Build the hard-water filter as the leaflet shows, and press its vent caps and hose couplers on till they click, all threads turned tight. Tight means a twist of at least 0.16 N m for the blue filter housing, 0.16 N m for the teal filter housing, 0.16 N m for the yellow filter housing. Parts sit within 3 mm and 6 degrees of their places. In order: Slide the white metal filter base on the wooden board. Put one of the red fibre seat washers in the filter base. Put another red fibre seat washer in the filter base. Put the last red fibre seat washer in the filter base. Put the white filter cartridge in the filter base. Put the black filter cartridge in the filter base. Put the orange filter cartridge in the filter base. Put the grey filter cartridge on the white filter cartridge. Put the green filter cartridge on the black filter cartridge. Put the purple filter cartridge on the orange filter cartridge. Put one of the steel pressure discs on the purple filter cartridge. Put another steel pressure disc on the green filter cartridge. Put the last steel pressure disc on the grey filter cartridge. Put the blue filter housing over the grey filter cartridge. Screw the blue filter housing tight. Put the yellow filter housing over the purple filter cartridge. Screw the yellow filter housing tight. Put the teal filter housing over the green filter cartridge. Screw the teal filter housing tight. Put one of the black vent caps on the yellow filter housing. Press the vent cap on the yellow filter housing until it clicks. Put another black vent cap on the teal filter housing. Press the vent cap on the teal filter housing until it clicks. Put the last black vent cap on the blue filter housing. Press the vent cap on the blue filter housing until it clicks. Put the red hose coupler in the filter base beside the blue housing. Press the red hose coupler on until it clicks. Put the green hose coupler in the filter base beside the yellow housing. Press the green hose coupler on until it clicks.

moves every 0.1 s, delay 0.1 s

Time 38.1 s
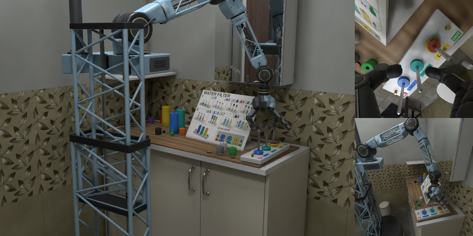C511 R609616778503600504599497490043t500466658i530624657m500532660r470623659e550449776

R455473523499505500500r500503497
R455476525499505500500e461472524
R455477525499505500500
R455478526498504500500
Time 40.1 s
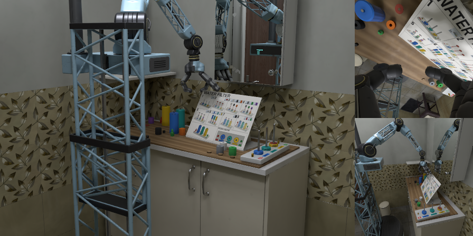C511 R528581854507600496598492484043t500466658i530624657m500532660r470622659e460426814

R470495546498497499500
R470497547499497500500e474520511
R471500547499497500500
R470508544499499501500
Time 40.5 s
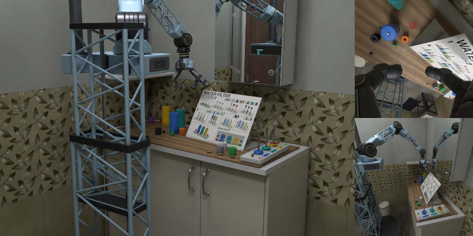C511 R515579874508599494599491488043t500466658i530624657m500532660r470622659e447433818

R470518541499500501500
R473530536499501502500
R477539531499502502500
R488546525499503502500
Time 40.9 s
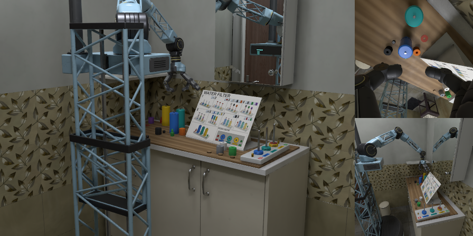C511 R502588891506599491599493488043t500466658i530624657m500532660r470622659e442446824

R498550519500504502500
R509552511500504503500e519547514
R518552504500505503500
R524550495500506503500
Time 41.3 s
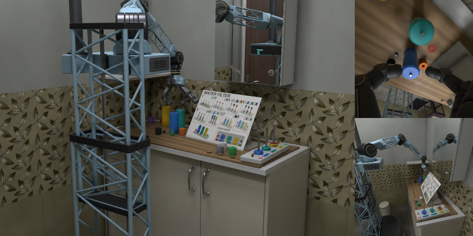C511 R502609898503599488598495483043t500466658i530624657m500532660r470622659e446467831

R528547489501507503500
R529541485501506502500
R527535483500506502500
R524529485500505501500
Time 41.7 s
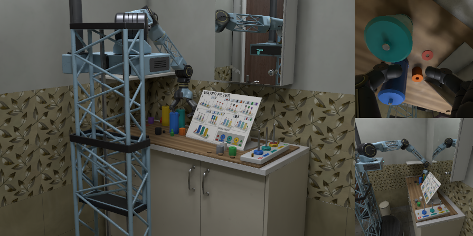C511 R513628893498599487597498474043t500466658i530624657m500532660r470622659e458482834

R521526487500504501500
R517523490500503501500
R512520493
R507512495500501500500e504511500
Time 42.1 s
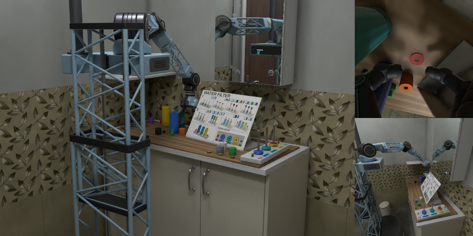C511 R521639889495599487595500469043t500466658i530624657m500532660r470622659e467491834

hold
hold
hold
R500507500
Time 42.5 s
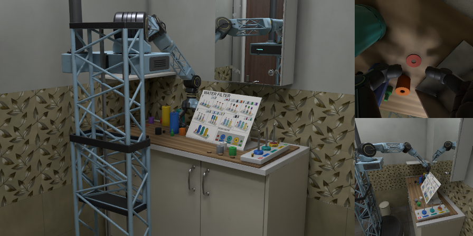C511 R522641888495599487595500468043t500466658i530624657m500532660r470622659e468494834

R500513499501501500500
R500515498
R500512498
R500510498
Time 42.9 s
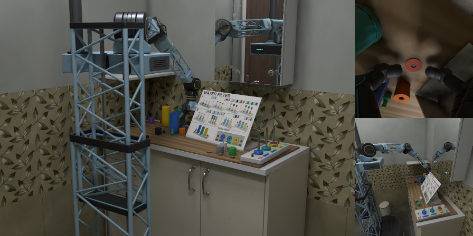C511 R522646887495599487595500467043t500466658i530624657m500532660r470622659e469497834

R500508499
hold
Ri500499501
hold
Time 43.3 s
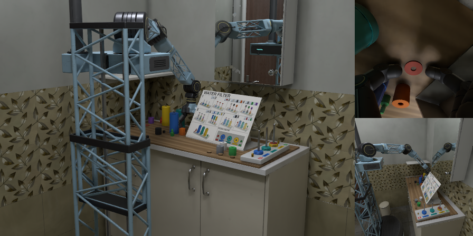C511 R521649887496599487595500467043t500466658i530626656m500532660r470622659e470499834

Ri500498502
Rt500503500i500499501m500498500r500502498
R500502500500499501500t500507500m500495500
R500503500t500510500m500492500
Rt500510500m500490500r500503497
Rt500500499i500498502m500498499r500503497
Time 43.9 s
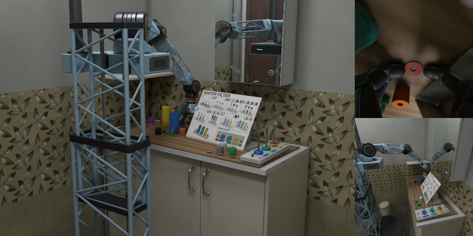C511 R522649887496599487595499468031t500473658i530626655m500527660r470621660e469500834

Rt500500498i500494505m500496498r500500499
Rt500502498i500493506m500493497r500496503
Rt500502499m500496499r500494505
Rt500504499i500493506m500495499r500495504
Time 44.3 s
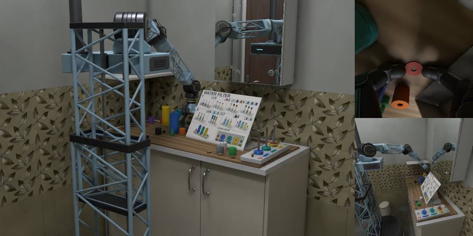C511 R522649887497599487595499468029t500473658i530625656m500525659r470616664e469500834

Rt500505498i500493506m500493498r500495503
R499503500i500493506r500494504
R499502500t500505498i500493506r500494504
R498496501500499502500i500493506r500492505
R497488504500498502500t500506498i500492506r500492505
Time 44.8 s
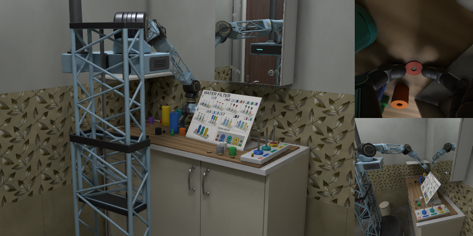C511 R522649887497599487595498468029t500473658i530623658m500525660r470614666e469500834

R494475508500496502500i500492506m500492497r500492505
R492464510500494502500t500504498i500492506m500495498r500492505
R488457512499492501500t500503498i500492505r500494503e485470500
R485454514499490500500t500502499i500492505m500496499r500499500e480470500
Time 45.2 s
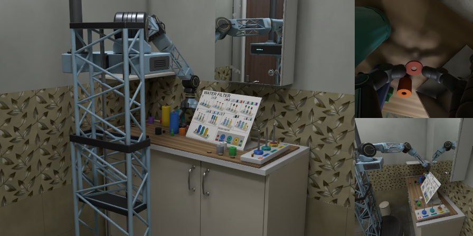C511 R520639890497599487596500473029t500473658i530614665m500525660r470604672e467492834

R482451515499490499500t500503499i500492505m500495498e477466498
R479449512499491499500i500493504r500501499e476464497
R477450508499492499500t500504498i500493504m500494497r500497501
R474451505499493498500i500493503m500493497r500495502
